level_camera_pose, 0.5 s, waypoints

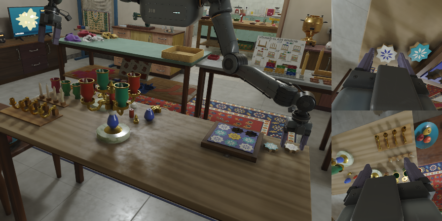R -549 248 1255, -13 95 -28, -86 3 51, 94. L 585 579 955, 0 100 0, -98 0 22, 69. Base. Camera 605, 2 42 91, 100 -6 0
R363562564487595472414503551094 L646645489500600500402500522069 B500500500

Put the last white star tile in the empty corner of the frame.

R363562564486595473414502551094 L646645489500600500402500522053
